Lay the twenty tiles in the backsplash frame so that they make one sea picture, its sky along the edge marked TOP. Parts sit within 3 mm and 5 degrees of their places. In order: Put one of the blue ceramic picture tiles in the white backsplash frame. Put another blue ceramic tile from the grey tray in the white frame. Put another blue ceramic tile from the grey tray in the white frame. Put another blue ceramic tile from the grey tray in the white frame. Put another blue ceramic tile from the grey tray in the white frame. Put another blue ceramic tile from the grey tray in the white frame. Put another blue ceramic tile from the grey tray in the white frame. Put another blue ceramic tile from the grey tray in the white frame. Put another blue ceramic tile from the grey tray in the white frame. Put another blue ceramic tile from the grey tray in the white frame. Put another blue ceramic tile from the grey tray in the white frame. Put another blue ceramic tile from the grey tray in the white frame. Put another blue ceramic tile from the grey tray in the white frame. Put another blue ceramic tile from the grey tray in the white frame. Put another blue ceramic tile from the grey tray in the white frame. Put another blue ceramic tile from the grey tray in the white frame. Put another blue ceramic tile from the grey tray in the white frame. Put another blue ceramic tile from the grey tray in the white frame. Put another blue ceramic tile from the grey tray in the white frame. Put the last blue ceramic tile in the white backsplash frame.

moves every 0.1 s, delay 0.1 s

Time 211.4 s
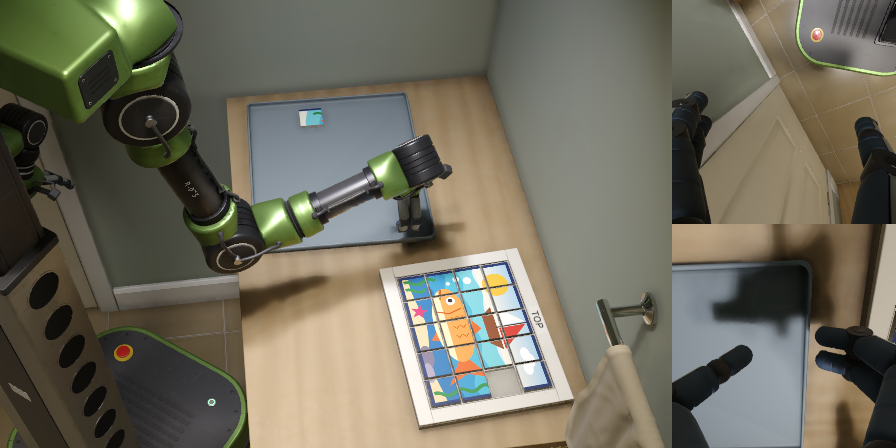C552 R527848533500600499514499401051t500465632i512533633m488533633e451807486 L345873553510598519454521414126t500575645i512426647m488426647e309790485

R448500583
R449499583501501500500
R448499583
R449499583501501500500
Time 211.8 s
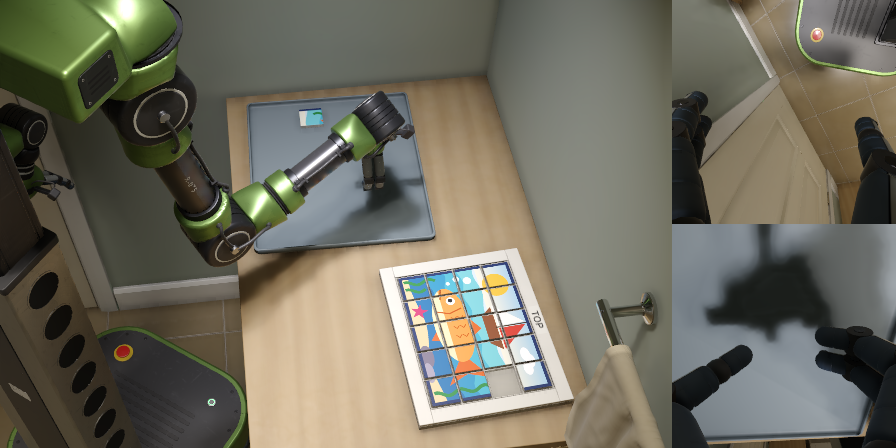C552 R511848559500600499512499401051t500465632i512533633m488533633e446808490 L345873553510598519454521414126t500575645i512426647m488426647e309790485

R449501583501501500500
R449503582501501500500
R450507580501501500500
R453511575501501500500
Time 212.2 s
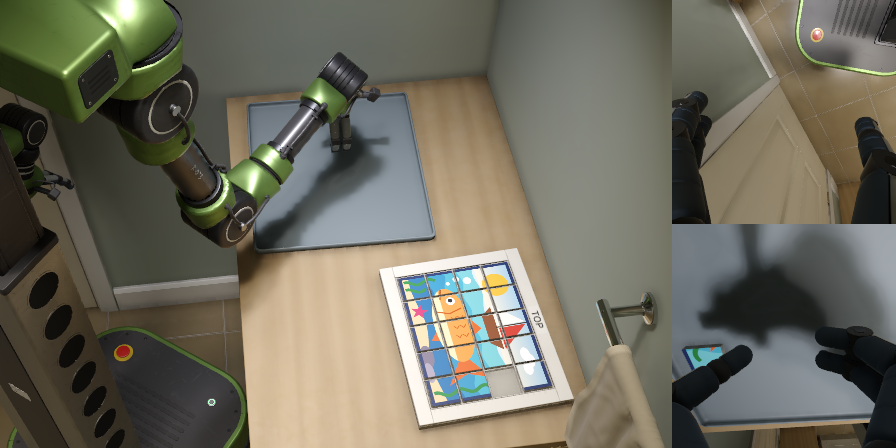C552 R496849584500600499511499401051t500465632i512533633m488533633e446807499 L345873553510598519454521414126t500575645i512426647m488426647e309790485

R461515561501501500500
R471515546
R482512528
R491508514
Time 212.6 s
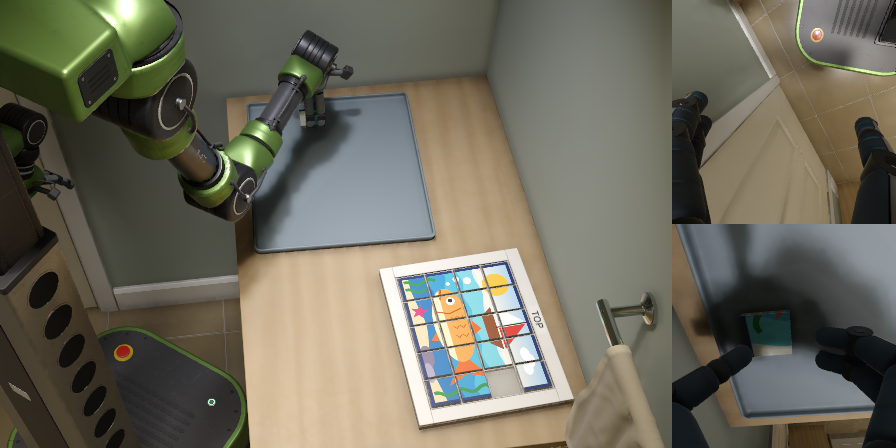C552 R484853604500600499510499401051t500465632i512533633m488533633e446804509 L345873553510598518454521414126t500575645i512426647m488426647e309790485

hold
hold
hold
hold
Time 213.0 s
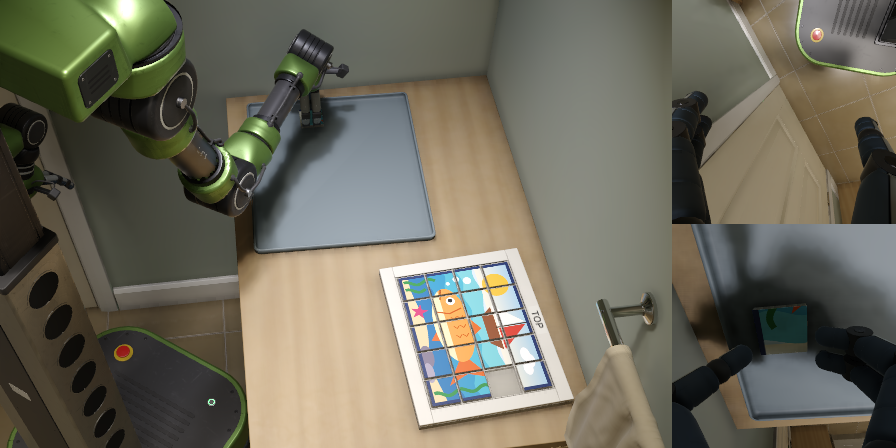C552 R483855606500600500510500401051t500465632i512533633m488533633e446803511 L345873553510598518454521414126t500575645i512426647m488426647e309790485

hold
hold
R501500498
hold
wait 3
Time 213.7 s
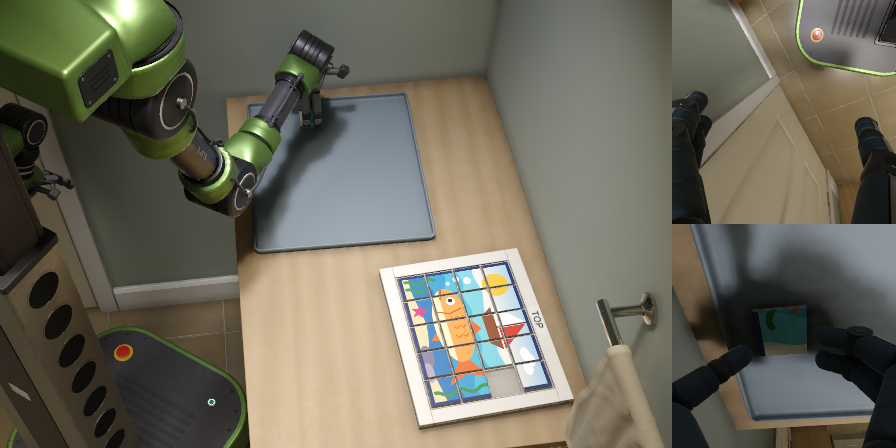C552 R483855606500600500510500401051t500465632i512533633m488533633e446803511 L345873553510598518454521414126t500575645i512426647m488426647e309790485

R501505499
R502511499500501500500
R502514499
R501513499
R500510499
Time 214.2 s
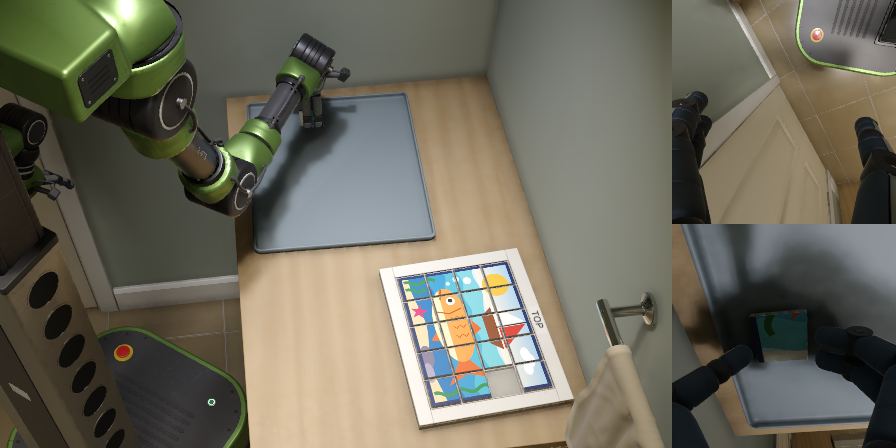C552 R484858606500600500510500400051t500465632i512533633m488533633e447803511 L345873553510598518454521414126t500575645i512426647m488426647e309790485

R500507499
R499504499
hold
hold
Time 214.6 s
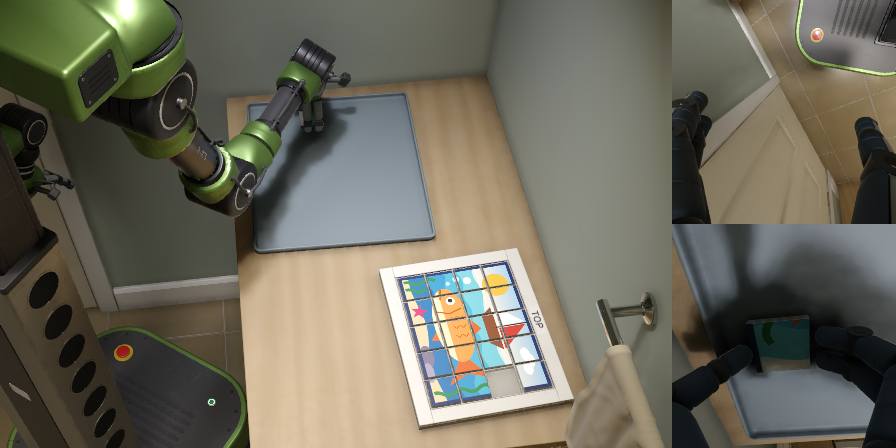C552 R484860606500600500510500400051t500465632i512533633m488533633e447803511 L345873553510598518454521414126t500575645i512426647m488426647e309790485

Rt500504498i500496498m500496498
Rt500512498i500489498m500488498
Rt500499500i500489498
Rt500499500i500502500m500502500
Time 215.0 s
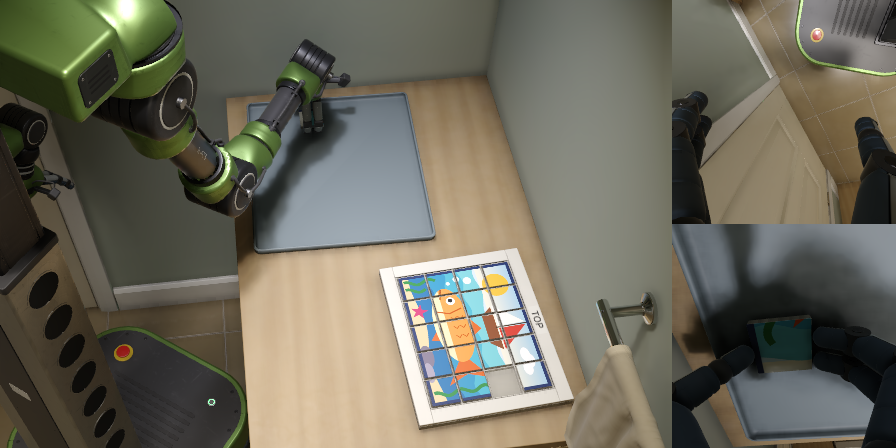C552 R484861606500600500510500400043t500469631i512529631m488530632e447803511 L345873553510598518454521414126t500575645i512426647m488426647e309790485

Rt500500499i500503500m500503500
R500501500
Rt500505497i500498498m500498498
Rt500506498i500496498m500495498
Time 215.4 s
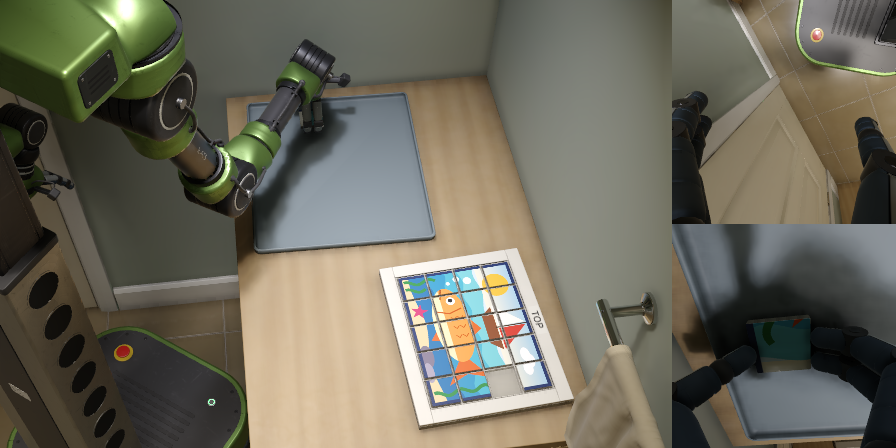C552 R484861606500600500510500400043t500469630i512530631m488530632e447803511 L345873553510598518454521414126t500575645i512426647m488426647e309790485

Ri500496498
Rm500497499
Ri500497499m500497499
Rt500504499
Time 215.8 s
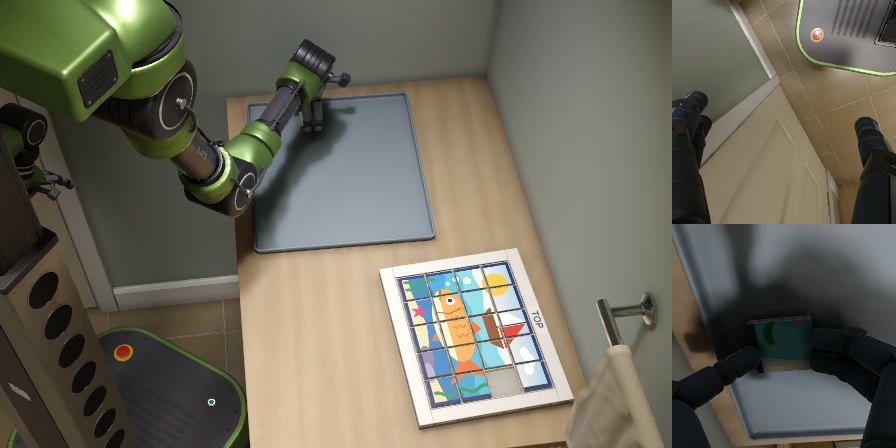C552 R484861606500600500510500400038t500472628i512527630m488528630e447803511 L345873553510598518454521414126t500575645i512426647m488426647e309790485

Ri500496500m500496499
R500499499t500505498i500496499
R500495499501500499500
R501489497501499498500
R504481490502494496500
R510475479502488493500
R519473460502478490500
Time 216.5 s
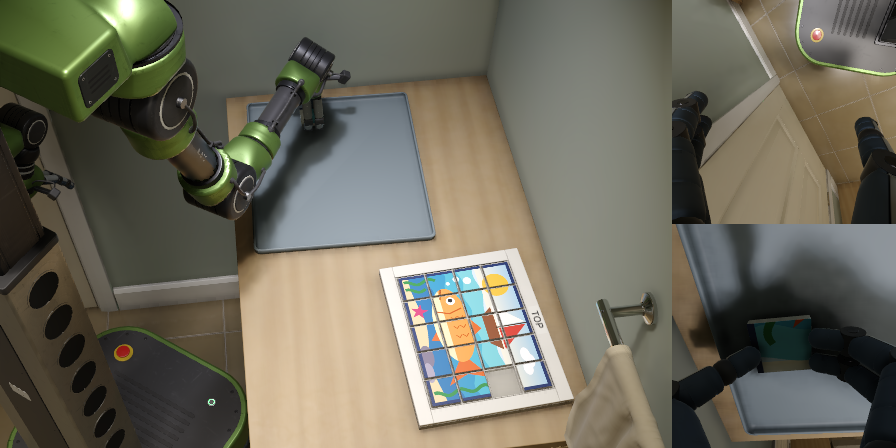C552 R485857604503600501513501401038t500472628i512527630m488527631e446803510 L345873553510598518454521414126t500575645i512426647m488426647e309790485

R528473444501469487500
R535478430499461484500
R539484422498457482500
R541491418496454480500
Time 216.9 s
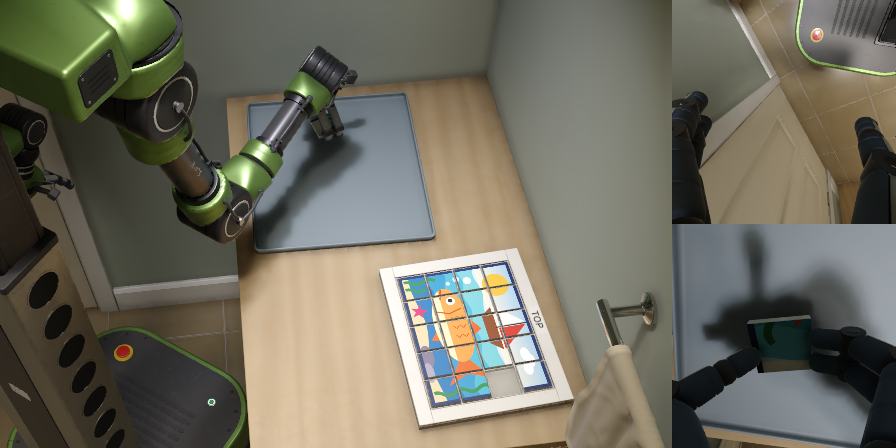C552 R493850588516599505543498410038t500472628i512527630m488527631e444807500 L345873553510598518454521414126t500575645i512426647m488426647e309790485

R542496416494454478500
R542499415492454476500
R541500415489455475500
R541501415486456475500
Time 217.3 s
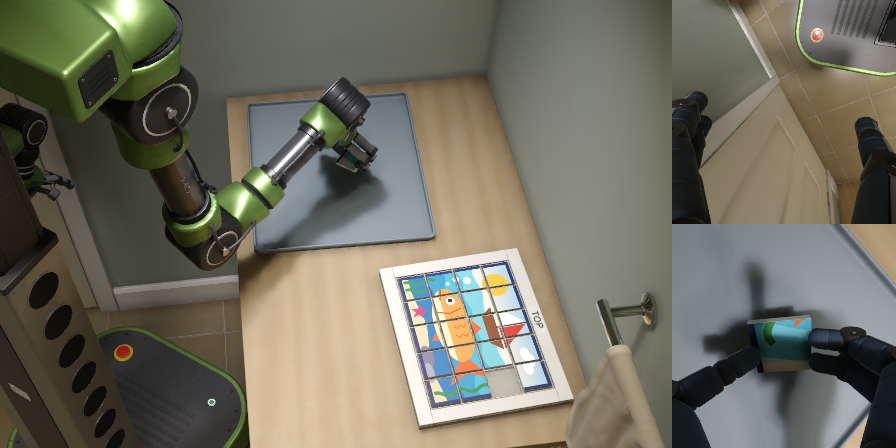C552 R507848562535593512578478441038t500472628i512527630m488527631e440809489 L345873553510598518454521414126t500575645i512426647m488426647e309790485

R542501415484457476500
R542501415481458478500
R543501415479459479500
R543501415476459482500
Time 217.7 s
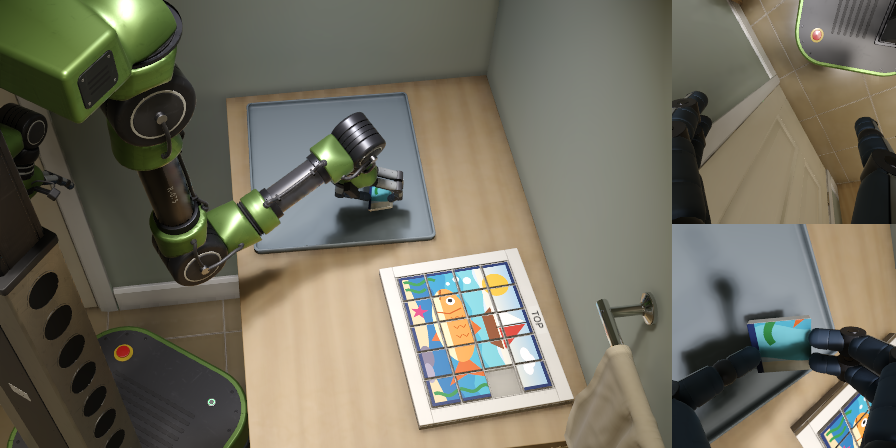C552 R521848536551584518586451486038t500472628i512527630m488527631e435810482 L345873553510598519454521414126t500575645i512426647m488426647e309790485

R543501415474460486500
R543500415472461491500
R544500414471461496500
R545499414470460501500
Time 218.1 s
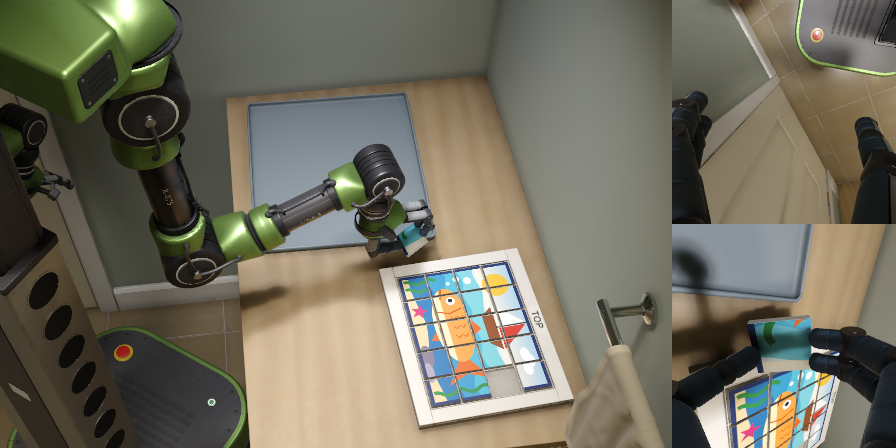C552 R533848514556580521575441529038t500472628i512527630m488527631e435810481 L345873553510598519454521414126t500575645i512426647m488426647e309790485

R546499415470460506500
R546499415470459510500
R546499415471458513500
R546499414473457515500
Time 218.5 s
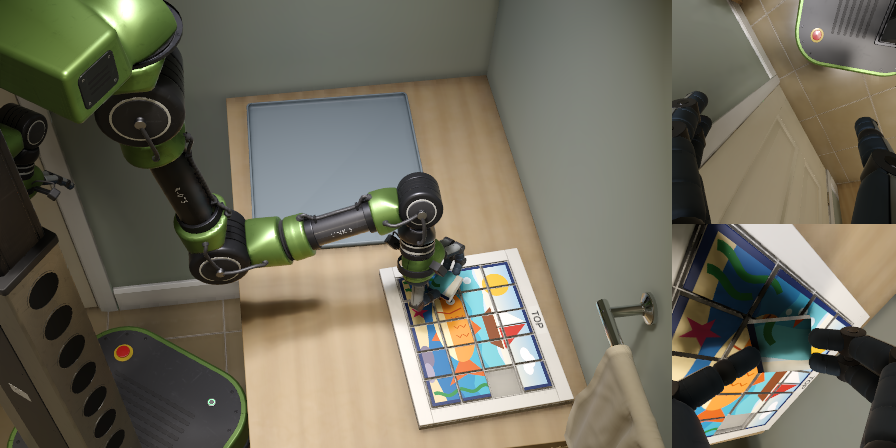C552 R548849485542589517550462578038t500472628i512527630m488527631e447809481 L345873553510598519454521414126t500575645i512426647m488426647e309790485

R546500415476456517500
R545504417479456517500
R542508422482458517500
R534511436486465516500
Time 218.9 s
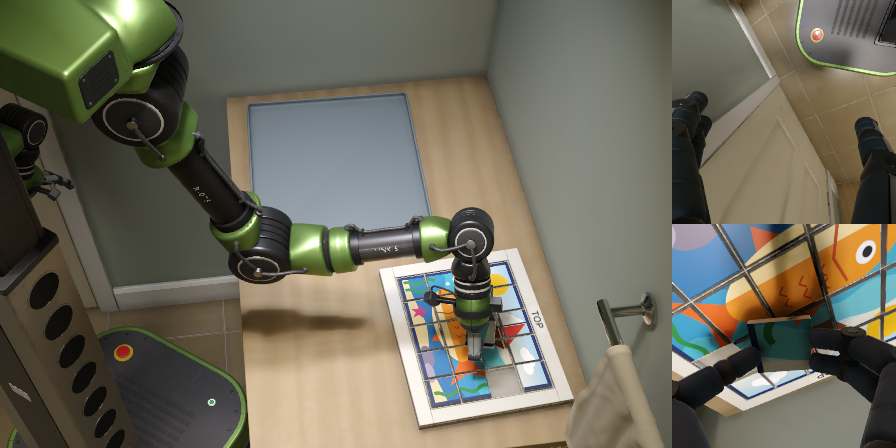C552 R561850459519598509512489599038t500472628i512527630m488527631e465803478 L345873553510598519454521414126t500575645i512426647m488426647e309790485

R526512452490473514500
R516509470493483510500
R509506484495491507500
hold
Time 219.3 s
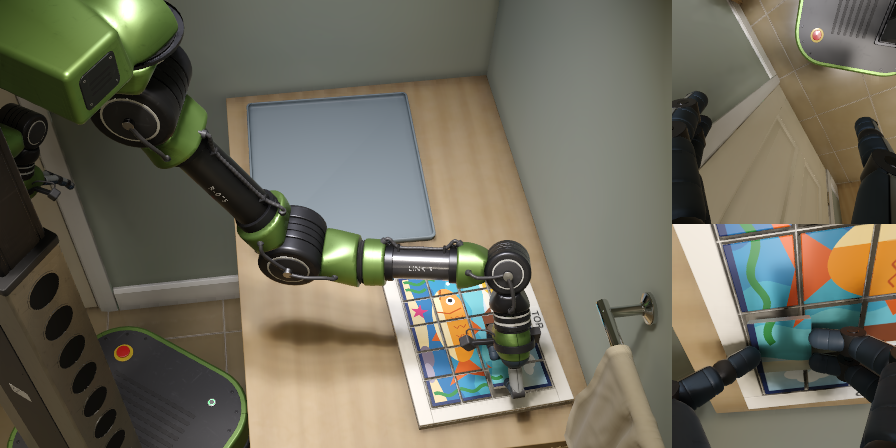C552 R569854444502600502485498599038t500472628i512527630m488527631e478797472 L345873553510598519454521414126t500575645i512426647m488426647e309790485

hold
hold
hold
hold
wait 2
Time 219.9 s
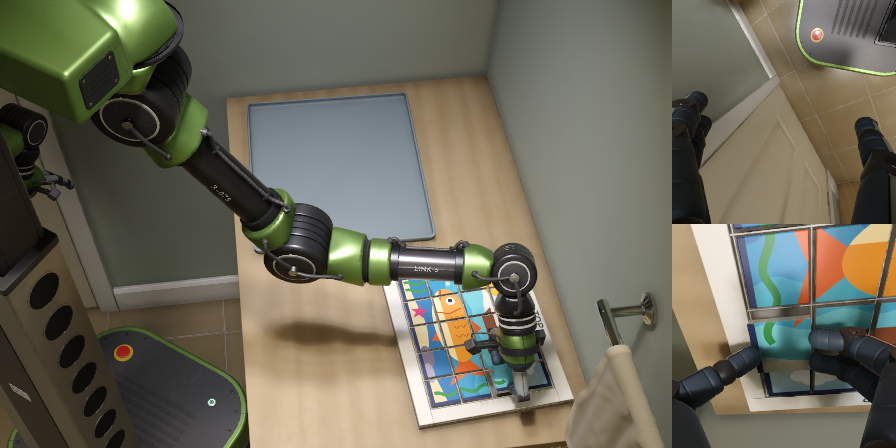C552 R570854443500600500483500598038t500472628i512527630m488527631e481795472 L345873553510598519454521414126t500575645i512426647m488426647e309790485

R499499501
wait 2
R497500501
R495501501
R495502501500501500500
R497503501
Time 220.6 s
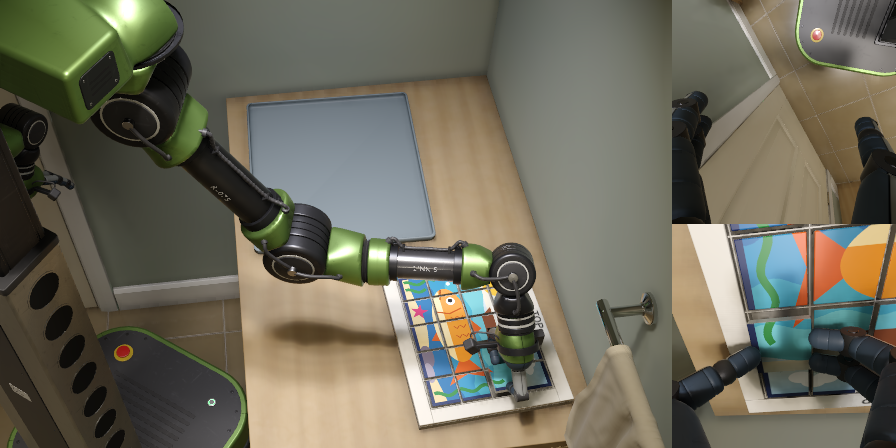C552 R569855443500600500483500598038t500472628i512527630m488527631e480795472 L345873553510598519454521414126t500575645i512426647m488426647e309790485

R498505501
R499506501
R499506500
R499505500t500504499m500497499
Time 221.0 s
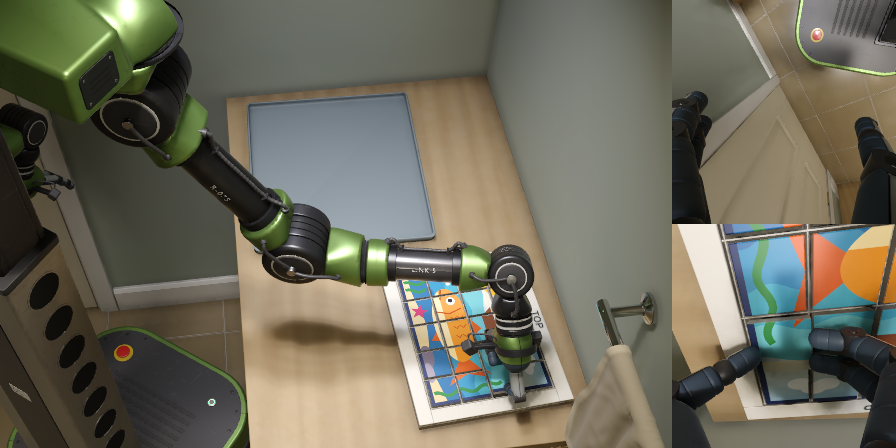C552 R568857444500600500484500599038t500472628i512527630m488527631e480796472 L345873553510598519454521414126t500575645i512426647m488426647e309790485

Rt500501500i500499500m500499500
Rt500499500i500501500m500501500
R499501500t500498500i500503500m500503500
hold
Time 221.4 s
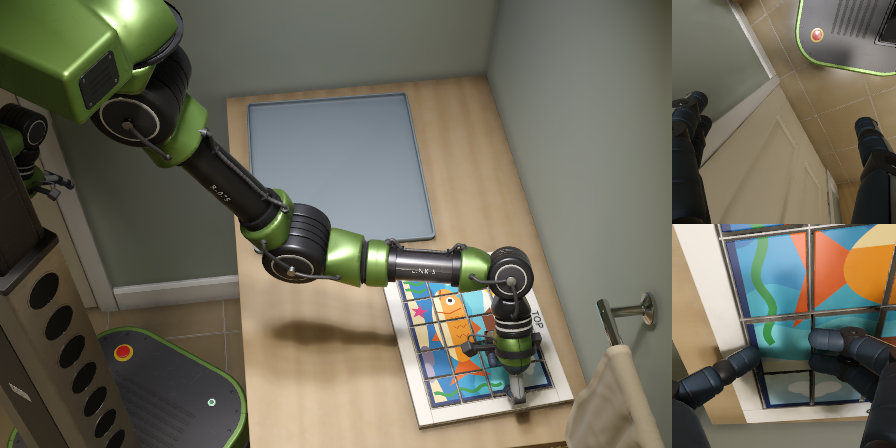C552 R568858444500600500484500599038t500472629i512528630m488528630e480795472 L345873553510598519454521414126t500575645i512426647m488426647e309790485

hold
Rt500499500
Rt500499500
hold
Rt500499501
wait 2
R499491500
R499483502500499500500t500496503i500504503m500504503
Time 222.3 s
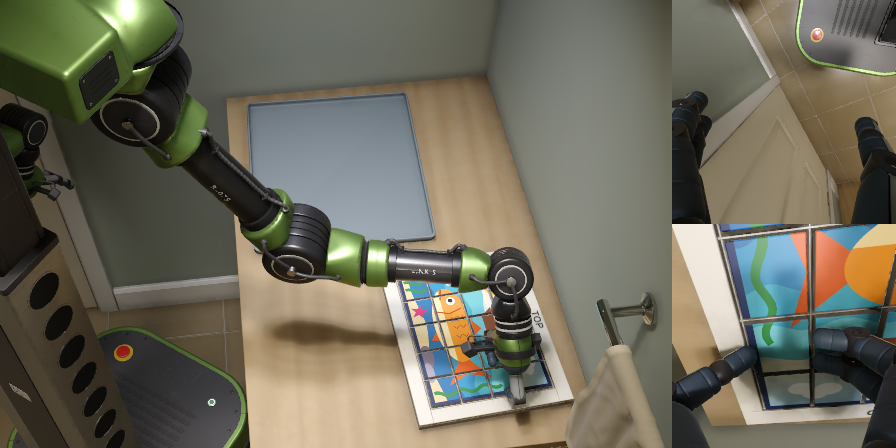C552 R568858444500600500484500599044t500469630i512530630m488530631e480795472 L345873553510598519454521414126t500575645i512426647m488426647e309790485

R497472511500498500500t500488514i500513515m500512515
R495465523500497500500t500480515i500515514m500515514
R492459543500495500500t500483511i500518511m500518511
R490456561500493500500t500488504
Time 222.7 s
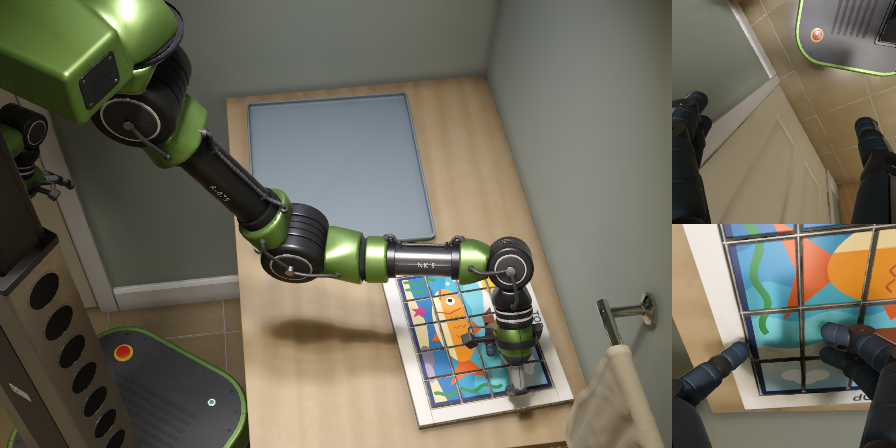C552 R568851446500600500482500598067t500457641i512542642m488541643e479796473 L345873553510598519454521414126t500575645i512426647m488426647e309790485

R487458577500490500500t500495501
R485463586500489501500
R484473590501488501500
R484483592501488501500
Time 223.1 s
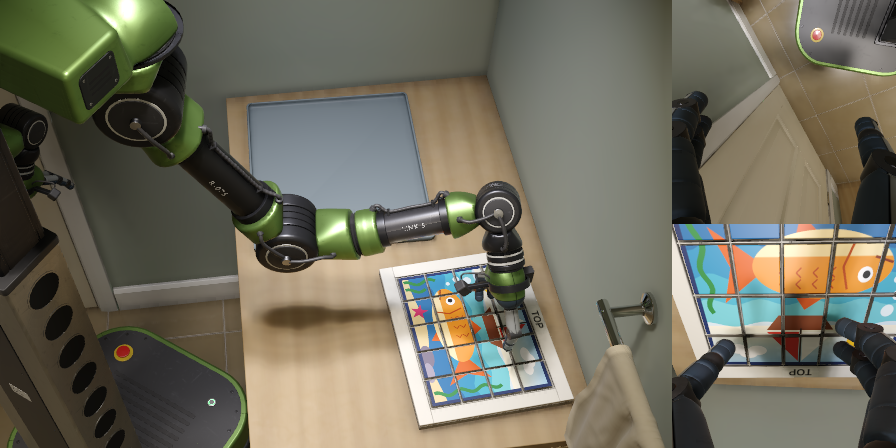C552 R566840463501600500475501597089t500446645i512553646m488553647e475798481 L345873553510598519454521414126t500575645i512426647m488426647e309790485

R484491592501488501500
R484496592501489500500
R484498589500489500500
R485499583500490500500
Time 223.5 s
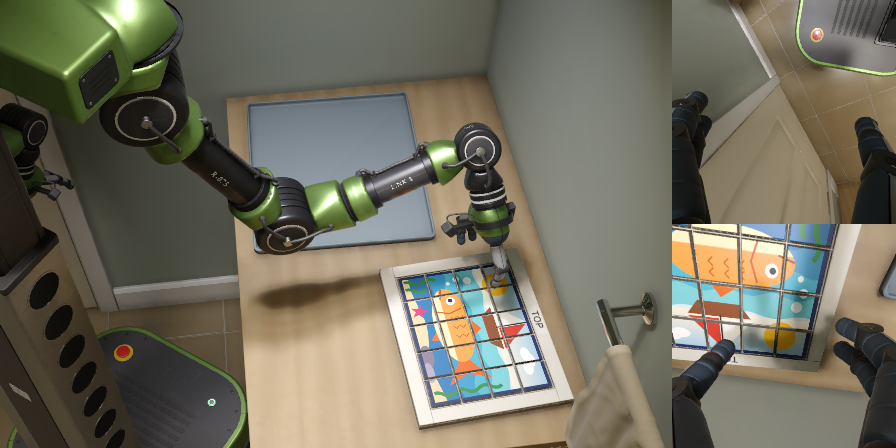C552 R561835495500600500461500592089t500446645i512553646m488553647e473799490 L345873553510598519454521414126t500575645i512426647m488426647e309790485

R488499568500491500500
R490499551501493500500
R493499531
R496499516
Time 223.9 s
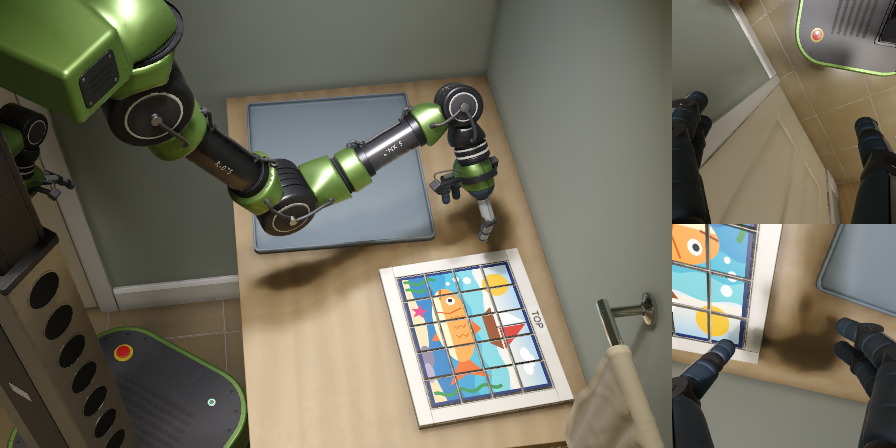C552 R557835518500600499452501588089t500446645i512553646m488553647e473798499 L345873553510598518454521414126t500575645i512426647m488426647e309790485

hold
hold
hold
hold
